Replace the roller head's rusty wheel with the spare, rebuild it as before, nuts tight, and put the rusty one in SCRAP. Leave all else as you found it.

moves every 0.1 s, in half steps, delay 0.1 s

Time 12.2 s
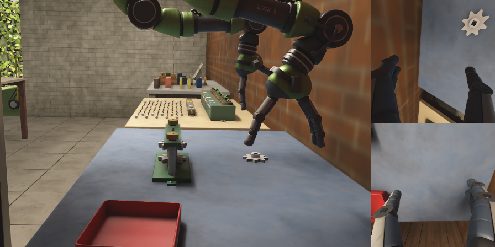C511 R554544440500600500600500509126t500425646i512574647m488574647e490458436 L566534556548588504412548492126t500575645i512426647m488426647e468471547

R494496500 L497498500
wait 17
R497496500500500497500t500501500i500499500m500499500 Lt500499500i500501500m500501500
R508492501502496490500t500509500i500491500m500491500 L497496497500506497500t500491500i500509500m500509500
R525488502503492482500t500512500i500488500m500488500 L496496493499514493500t500488500i500512500m500512500
R549482505505484469500t500511499i500489499m500489499 L497494484500526487500t500489500i500511500m500511500
R565476508507476459500t500510499i500490499m500490499 L493492477500538482500t500489500i500511500m500511500
R559470513507464457500t500511500i500489500m500489500 L487490464502554477500t500489500i500511500m500511500
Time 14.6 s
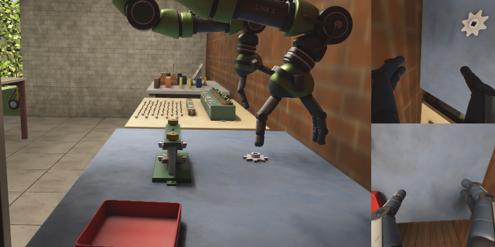C511 R557543440507600501599493512108t500437646i512562647m488562647e488461436 L566534555550587501413550497109t500564646i512438647m488438647e466473547

R540464516506454461500t500512500i500488500m500488500 L478488453503568473500t500489500i500511500m500511500
R515462521503448466500t500512500i500488499m500488499 L469488445506576474500t500489500i500511500m500511500
R497464524501446470500t500512495i500488494m500488494 L459488440509580474500t500489497i500511496m500511496
R479468531499446474500t500512490i500487489m500487489 L449490438512582477500t500489493i500511492m500511492
R466470534497446479500t500513485i500487486m500487486 L441492435513582478500t500488486i500513485m500513485
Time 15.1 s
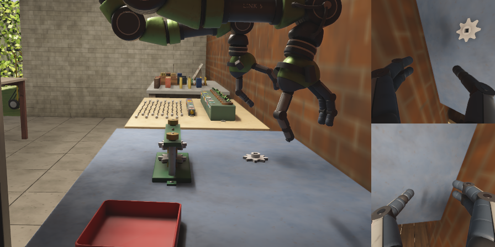C511 R566537443530595511587468538072t500454644i512544645m488544645e478471437 L563532546559578479429562533075t500547645i512455646m488455646e455481546

R455474539494444484500t500509493i500496497m500496497 L433492434517582480500t500488486i500511487m500511487
R445476540494444487500t500511497i500493498m500493498 L425494435520582480500t500493498i500504499m500504499
R436480545491442489500t500503497i500497497m500497497 L418494436521584482500t500499497i500501497m500501497
R429484546491442489500t500507497i500494497m500494497 L411494437523584483500t500496498i500503498m500503498
R421486547489442491500t500496497i500502497m500502497 L407496441525582483500t500486492i500510494m500510494
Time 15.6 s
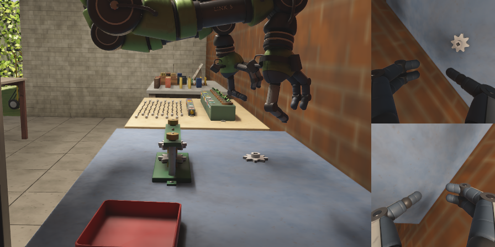C511 R558532451535591521563461568042t500471632i512530634m488530634e464481439 L550530533551574457467564569047t500533634i512468634m488468634e441489543

R419490546489442494500t500498499i500501498m500501498 L405496445527580485500t500501500i500499500m500499500
R414492545488442495500t500497499 L402498450529580485500t500503500i500498500m500498500
R410494543486442496500 L400498454531580487500t500506501
R406496541483442499500 L398500458532580488500
R401498541482442500500 L398500464532580488500
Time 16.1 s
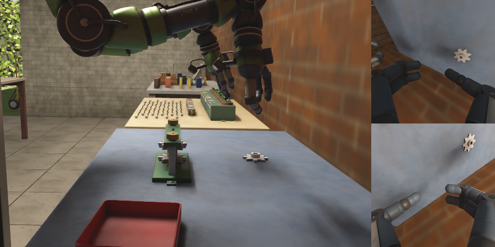C511 R543530460530592526530465589043t500469630i512530631m488530631e449489441 L532530522532579447516550585042t500530630i512470631m488470631e426494541

R397498536480440501500 L397500470535580488500
R392500535480440501500 L397500475536578490500
R393500529480440504500 L398498482538576489500
R392500525478440505500 L402500487539576490500
R389500519477440507500 L403500491540576492500
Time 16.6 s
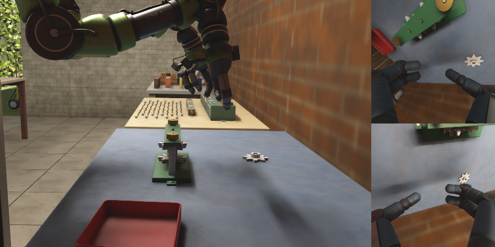C511 R523530467519595524492477597043t500469629i512530631m488530631e433494440 L512530516512589456562528573043t500531630i512470631m488470631e411496541

R387500516477440507500 L405500497543576492500
R386500509475440508500 L409500502543576492500
R389500503474440509500 L413500506543574492500
R398498498472444508500 L423498508540570494500
R410498496475448508500 L433498511537562494500
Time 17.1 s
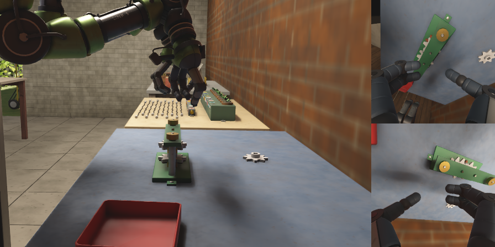C511 R502530470507599513455491589043t500469629i512530631m488530631e419496435 L494531516501598479592507538043t500531630i512470631m488470631e396496544

R428500493480460507500 L448498510530550495500
R447500493484470506500 L462500509521536497500
R469500495 L477500504514522498500
hold
hold
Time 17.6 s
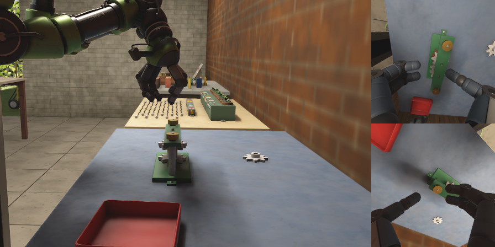C511 R488530469501600501434500575043t500469629i512530631m488530631e411496429 L484530518500600498600500508043t500531630i512470631m488470631e388494549

R496500498500498500500
hold
hold
hold
hold
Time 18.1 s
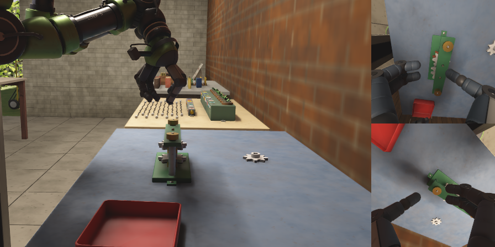C511 R487530469500600500432500573043t500469629i512530631m488530631e410496429 L483531519500600501600500505043t500531630i512470631m488470631e388494549

R496498501 L497498500
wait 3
B501501499
B506508495
B514520487
L500500503 B522531479
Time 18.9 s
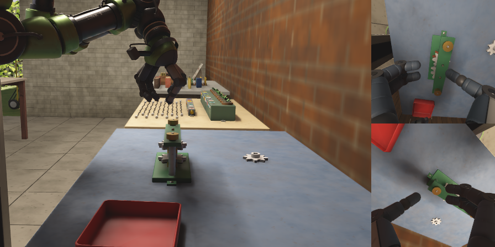C511 R487530469501600500432500573043t500469629i512530631m488530631e411496430 L484530519500600501600500505043t500531630i512470631m488470631e388494550

B525535477
B521529481
B511516490
hold
L486492481502500499500
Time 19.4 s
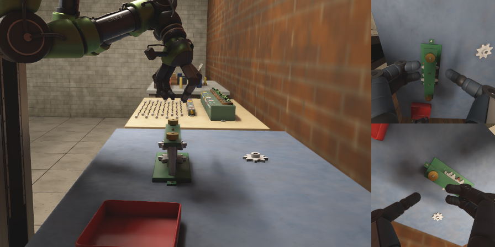C511 R497531480500600499437501578043t500469629i512530631m488530631e416496443 L496531530500600499600500498043t500531630i512470631m488470631e401494565

hold
hold
hold
hold
hold
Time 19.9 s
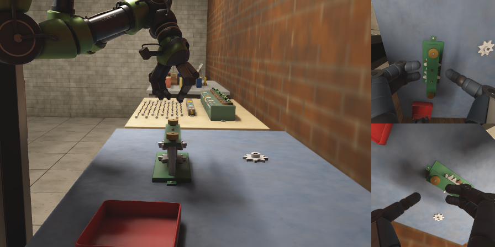C511 R494530476501600500437500578043t500469629i512530631m488530631e415496442 L493530526500600501600500499043t500531630i512470631m488470631e401494564

hold
hold
hold
hold
hold
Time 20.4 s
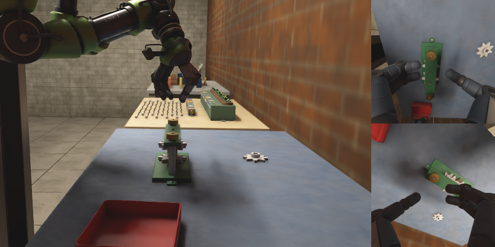C511 R495530477501600500437500578043t500469629i512530631m488530631e416496442 L494530527500600500600500499043t500531630i512470631m488470631e401494564

hold
R500510503 L498510501
R497524503 L496524501500502500500
R496550501 L494550500500504500500
R496574501500502500500 L493574498500506500500
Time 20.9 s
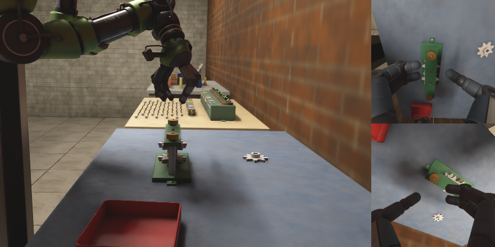C511 R495532478500600500437500578043t500469629i512530631m488530631e415496442 L494532527500600500600500498043t500531630i512470631m488470631e401494564

R496592501 L494590500500508500500
R498596501 L494596500500508500500
R498584501500502500500 L497584500
R497568500 L497568500
R497548500 L499548498
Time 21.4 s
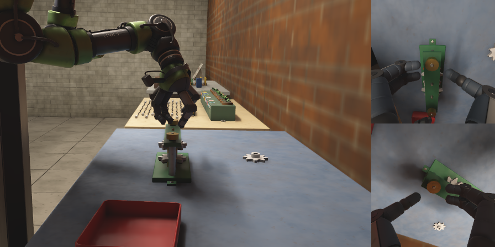C511 R495546478500600500438500578043t500469629i512530631m488530631e414496441 L494546527500600500600500494043t500531630i512470631m488470631e399493565

R497532500 L497532500
L497518500
R497508500
hold
hold
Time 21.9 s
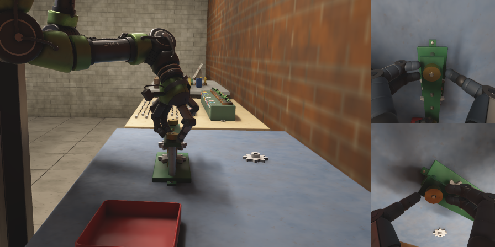C511 R495554478500600500438500579043t500469629i512530631m488530631e414496441 L494554527500600500600500493043t500531630i512470631m488470631e398493565

hold
Rt500504500i500496500m500496500 Lt500495500i500504500m500504500
Rt500505500i500495500m500495500 Li500505500m500505500
Rt500505500i500495500m500495500 Lt500495500i500505500m500505500
Rt500505500i500495500m500495500 Lt500495500i500505500m500505500
Rt500505500i500495500m500495500 Lt500495500i500505500m500505500
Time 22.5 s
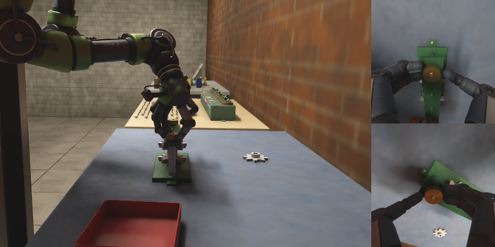C511 R495554478500600500438500579035t500473629i512525631m488525631e414496441 L494554527500600500600500494034t500526630i512474631m488474631e398493565

Rt500505500i500495500m500495500 Lt500495500i500505500m500505500
Rt500505500i500495500m500495500 Lt500495500i500505500m500505500
Rt500499500i500495500m500495500 Lt500499500i500505500m500502500
Rt500503498i500498499m500498499 Lt500496498i500502499m500503499
Rt500511494i500493496m500493496 Lt500489493i500507496m500508496
Rt500518490i500489494m500489494 Lt500483489i500512494m500513494
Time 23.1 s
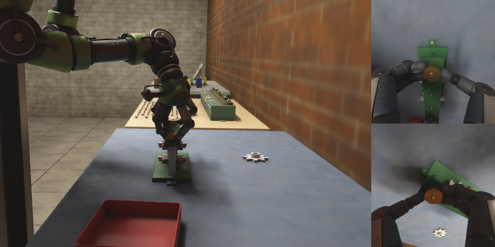C511 R495554478500600500438500579024t500478630i512519631m488519631e414496441 L494554527500600500600500494024t500521630i512480631m488479631e398493565

Rt500518489i500488494m500488494 Lt500482488i500513493m500513493
R498498501500496500500t500518489i500487494m500487494 L499496498500496500500m500514493
R498496501500472500500t500517490 L497496500499472498500t500483490i500513494
R498496501500444500500 L497496500499444498500m500514494
R497496500500420500500 L499496498499422498500
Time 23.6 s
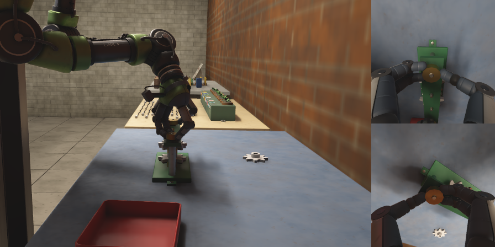C511 R495555478500600500436500577021t500481628i512519630m488518630e414496441 L494555527499600500600501496021t500519628i512481630m488480630e399494565

R497498500500410500500 L499496498502410499500
R497498500500406497500 L500496497502406499500
R499498498500406497500 L500496497502404499500
R499498498500404497500 L500496497502404499500
R499498498502410499500 L502496496502408499500
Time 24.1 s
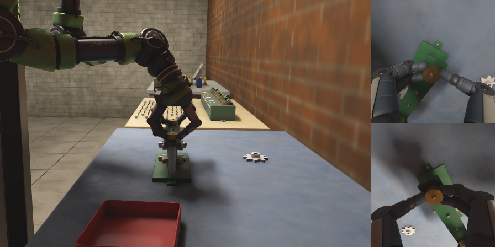C511 R495555478499600500405499531020t500481628i512518630m488518630e406494437 L493555528499600499587501549020t500518628i512482630m488480630e405495564

R499496498502434499500 L502496496502430499500
R499496498500462497500
hold
hold
R500498497500498500500
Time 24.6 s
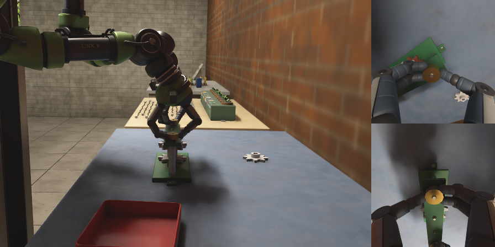C511 R495554478500600499401500490020t500481628i512518630m488518630e401494436 L493555528500600500559500581020t500518628i512482630m488480630e411496561

hold
hold
hold
R497496497t500512493i500490495m500490495 L503494495t500488493i500509496m500511495
R497492497t500504498i500496499m500496499 L502492496t500496498i500503499m500504499
R496486498t500499500i500501500m500501500 L500484494t500501500i500499500m500499500
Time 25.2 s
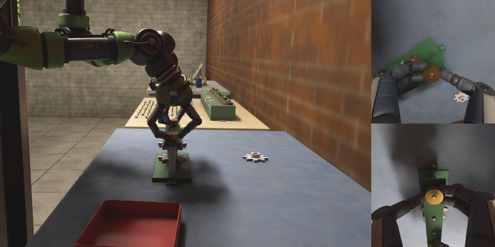C511 R495554478500600499401500489021t500481628i512518630m488519630e401494436 L493555528500600500558500581020t500519628i512482630m488480630e411496561

R493478498t500498500i500502500m500502500 L499478496500502500500t500502500i500498500m500498500
R492472499502510499500t500498499i500503499m500503499 L496472495500514500500t500502499i500497499m500497499
R487472500502520499500t500497499i500504499m500503499 L492472497500528500500t500503499i500497499m500496500
R486480502500528500500t500488502i500512501m500512501 L490480498500538500500t500512501i500488501m500489502
R484490503500532500500t500481514i500519513m500519513 L490488501500544500500t500519513i500481513m500481514
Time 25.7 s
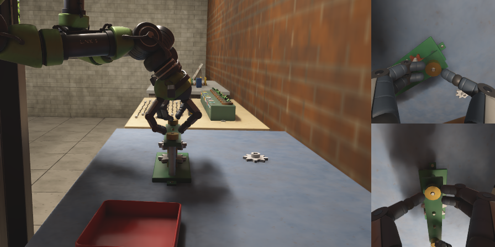C511 R494550478500600500400500495029t500476628i512523630m488523630e401493435 L493551527500600500565500576029t500524628i512478630m488476630e410495561

R486496502501532502500t500484516i500516515m500516515 L492494499500546500500t500519517i500484515m500485515
R489498502500532500500t500487513 L493498501502546499500m500491510
R490498501500524500500t500494505i500506505m500506505 L493498498500548497500t500506505i500494505m500495504
R493498501500514500500 L492500499500548500500m500497502
L492500499500546500500
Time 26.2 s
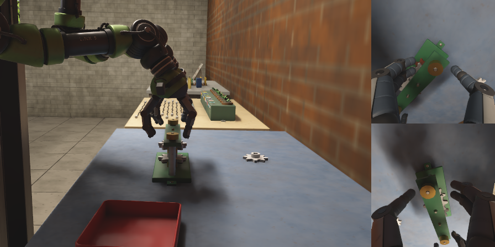C511 R491550478500600500401500514071t500455645i512543646m488543646e401493434 L492550527500600500585500553071t500545645i512457645m488457646e405495564

Ri500501501 L493498498500546500500i500499501
L492500499499546498500
L493498498499544498500
L494498500499532498500
hold
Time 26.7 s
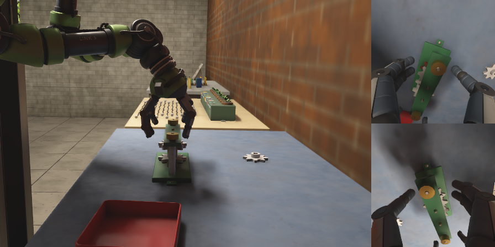C511 R491550478500600500401500516073t500455645i512545647m488545646e402493434 L490550526500600500597500525073t500546645i512455647m488456647e400494567

hold
R500500500
L499500498500502500500
hold
hold
R485500513 L482500507
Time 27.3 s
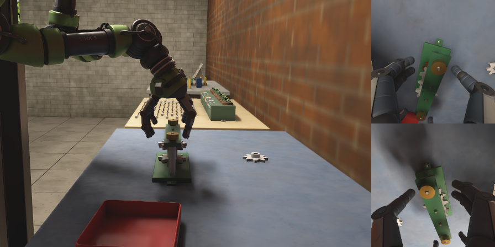C511 R491550478500600500401500515073t500455645i512545647m488545646e402493434 L490550526500600500598500519073t500546645i512455647m488456647e399493567

R471498525 L463500516
R456498538 L444500524
R446498541 L434498525
R437500531 L431498509
R434500509 L434498488t500497501
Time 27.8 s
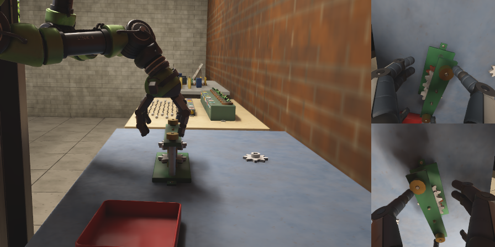C511 R487550483500600500401500515076t500452645i512545647m488545646e402493431 L484550529500600500598500519076t500549645i512456647m488456647e393491571

R445500476t500505501 L455498460t500495501
R464500446 L485498439t500494501
R495500430t500504501 L520498435t500496500
R525502431t500501500 L547498444
R552500456t500498500 L563500475
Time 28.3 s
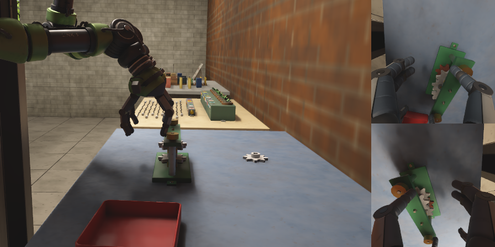C511 R478549480500600500401500515070t500458646i512545647m488545646e396491425 L477550524500600500598500520069t500542646i512456647m488456647e395491576

R565500489t500496500 L566500509t500505500
R558500527t500494500 L547500542t500508500
R537500555t500492500 L518502564t500509500
R505498570 L481502569t500509500
R471498567t500498499 L452502557t500503500
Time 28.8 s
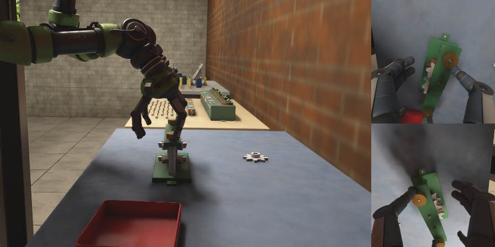C511 R487550476500600500401500516074t500454646i512545647m488545646e399492431 L487549522500600500598500518073t500546645i512456647m488456647e398493569

R446498544 L433500526
R434498512t500503500 L432498495t500497500
R447498475t500504500 L455498460t500495501
R469500445t500504500 L489498438t500494501
R502500432t500503500 L525498434t500495500
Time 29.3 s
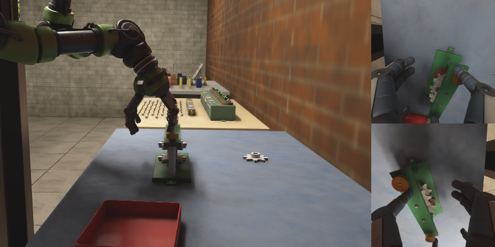C511 R480549485500600500401500515076t500451645i512545647m488545646e400492426 L478550530500600500598500519078t500551645i512456647m488456647e391490577

R529502433 L551500446t500498500
R554500459 L564500476t500501500
R566500491t500496501 L564502510t500505500
R556498528t500494501 L545500543t500508500
R537498555t500494501 L518502564t500509500
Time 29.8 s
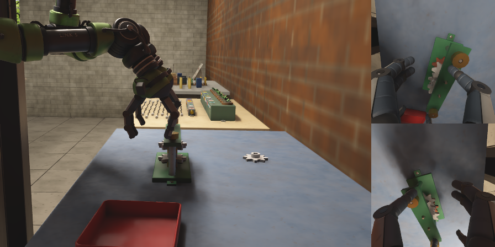C511 R483549474500600500401500516069t500459645i512545647m488545646e395491428 L483549520500600500598500519066t500539646i512456647m488456647e399493571

R505498570t500495500 L481502569t500508500
R474498568 L452502557t500502500
R446498544 L434500528
R435498514t500504500 L434498496t500496500
R447498475t500506500 L456498461t500494500
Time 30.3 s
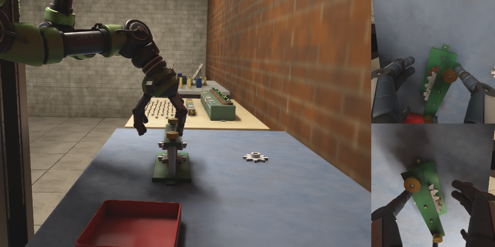C511 R485549485500600500401500516079t500449646i512545647m488545646e402493430 L482550530500600499598500519079t500552645i512456647m488456647e391491573

R469500445t500506500 L489498438t500493500
R501500431t500505500 L523498435t500494500
R528502434 L550498444
R553500460t500499500 L564500476
R566500491t500496500 L564500510t500505500
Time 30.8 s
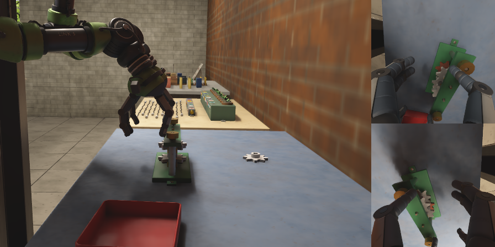C511 R478549477500600500401500515068t500459645i512545647m488545646e395490425 L478549521501600500598499520067t500540645i512456647m488456647e396492575

R558500527t500494500 L545502543t500507500
R539498554t500493500 L518502564t500509500
R506498571t500493500 L482502571t500508500
R473498570t500498500 L452502560t500503500
R447498546 L434500528t500499501
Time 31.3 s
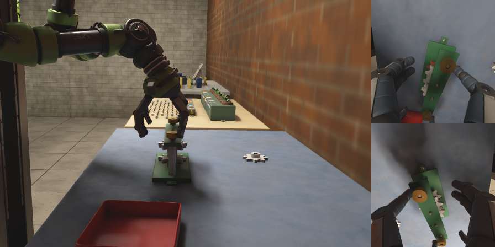C511 R487549479500600500401500516077t500450645i512545647m488545646e401493431 L486549526500600500598500518077t500550645i512456647m488456647e396492570

R435498514t500504500 L434498494t500496501
R447498475t500505500 L458498460t500495501
R470498444t500505500 L489498438
R504500434t500503500 L525500437
R529500435 L549500450t500500499
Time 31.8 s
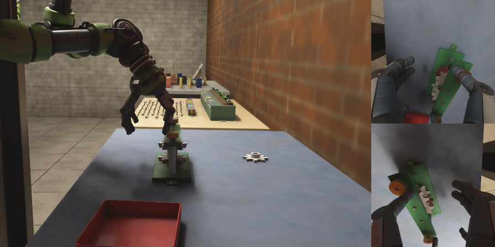C511 R478549483500600500401500515073t500455645i512545647m488545646e399491425 L476549526501600500598499519072t500545646i512456647m488456647e392490577

R552500463 L564500482
R566500491t500496501 L567500513t500505499
R570500517t500494501 L560500538t500505500
R563500530 L547502552t500505500
R545498530t500495500 L530500540
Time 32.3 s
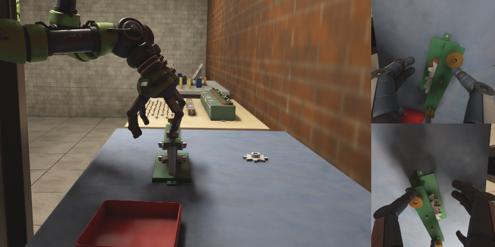C511 R485549474500600500401500516071t500457646i512545647m488545646e396492430 L486549521500600500598500519073t500546645i512456647m488456647e399493570

Rt500499500 Lt500500501
Rt500501500 L503498510t500499500
hold
Lt500499500
hold
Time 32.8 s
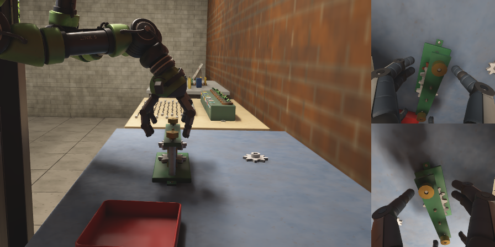C511 R491549479500600500401500515074t500453646i512545647m488545646e402493434 L490549527500600500598500519073t500546645i512456647m488456647e399493568

hold
L500500500
R501500502 L500500500
L502500499
hold
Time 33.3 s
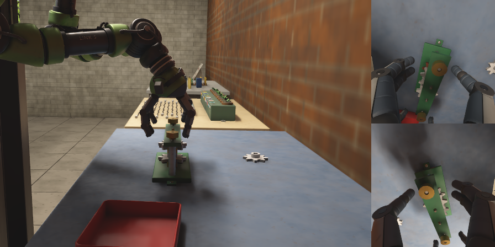C511 R491549478500600500401500515074t500454646i512545647m488545646e402493433 L490549527500600500598500519073t500546646i512456647m488456647e399493568

hold
hold
hold
R486496512 L482498507
R474494525 L465496514
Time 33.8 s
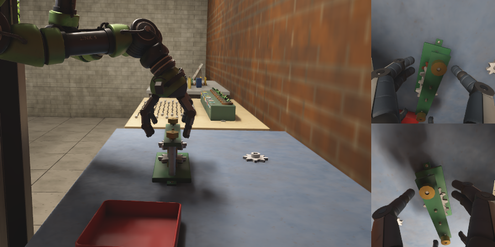C511 R491549478500600500401500516074t500454646i512545647m488545646e402493434 L490549526500600500598500519073t500546646i512456647m488456647e399493567

R458494537 L446494523
R446496541 L435496522
R438498529 L431498509
R434500509 L436500490t500498500
R447502475t500503500 L458498460501500502500
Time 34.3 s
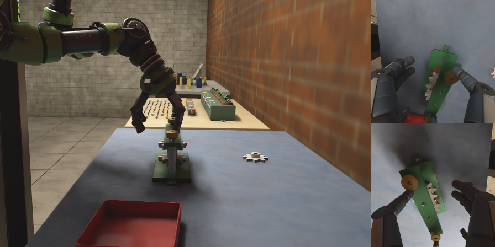C511 R483548485500600500401500515075t500452646i512545647m488545646e402493430 L480549530500600500598500520075t500548646i512456647m488456647e392491573

R468500448t500502499 L487498440t500497500
R501500433 L522498436
R527500437 L548500448t500501500
R551500461t500497500 L562500481t500504500
R563500493t500495500 L564500513t500507500
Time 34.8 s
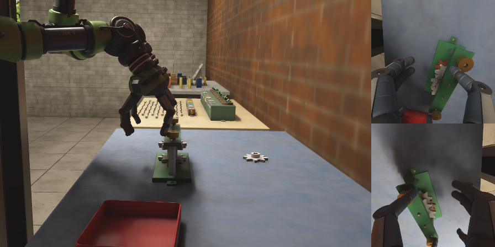C511 R479548476500600500401500515069t500459645i512545647m488545646e395490425 L480548520500600501598500519067t500540645i512456647m488456647e397492574

R555500530t500495500 L542502546t500507500
R534500555 L515502564t500505500
R499498567 L477502562
R467498560 L451498547
R445496537t500502501 L436498518t500498500
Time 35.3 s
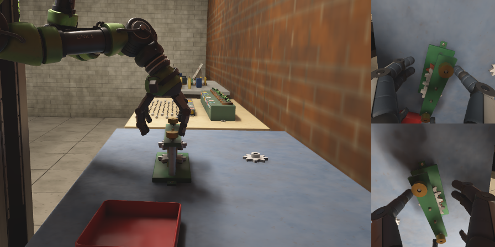C511 R487549482500600500401500516076t500451645i512545647m488545646e401493431 L485549528499600500598500519077t500550645i512456647m488456647e396492570

R437498509 L436498490
R450500472t500503501 L460498460t500497500
R470500447 L490498440t500497500
R502500435t500501500 L524498439
R529500438 L549500450
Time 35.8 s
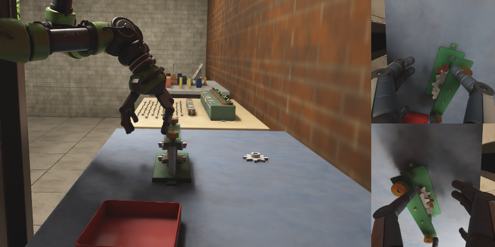C511 R478548481500600500401500515071t500457646i512545647m488545646e398491425 L476548525500600501598500520071t500544645i512456647m488456647e393490577

R552500463 L562500481
R564500492t500494500 L564502513t500506500
R556500528 L544502544t500507500
R534500555t500496499 L515502564
R499500567t500498499 L478502564t500503500
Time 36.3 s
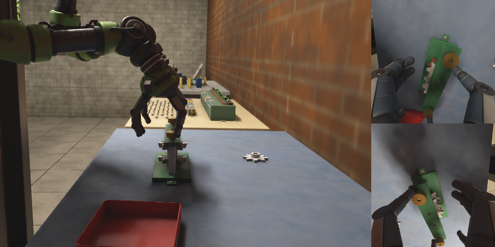C511 R487548476500600500401500516074t500453646i512545647m488545646e397492430 L487548522500600501598500519074t500547645i512456647m488456647e399493570

R468498561 L451498550
R446498539t500502500 L435498519t500498501
R437498509t500503500 L436498490t500496501
R449500475t500503501 L460498460500500500500
R470500447t500503501 L490500440t500497500
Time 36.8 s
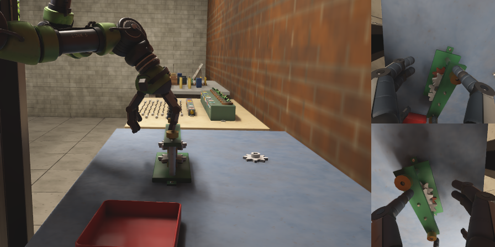C511 R480548485500600500401500515075t500453645i512545647m488545646e402492428 L478548529500600500598500519074t500547646i512456647m488456647e391490575

R502500435 L524500439
R529500438 L549500450
R552500463t500497500 L562500481t500503500
R566500491 L566500512t500507500
R570500517t500495500 L560502538t500507500
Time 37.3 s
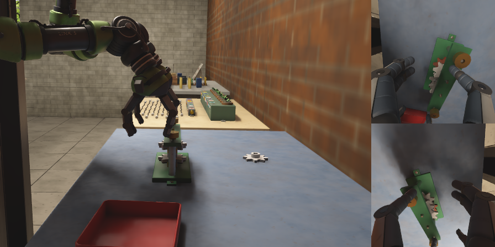C511 R482548475500600500401500516070t500457646i512545647m488545646e394490427 L482548519500600500598500519069t500542646i512456647m488456647e399493572

R561500532t500495500 L549502550t500506499
R540500529 L529502543
R520498517t500500499 Lt500499500
Rt500502500
Rt500502500
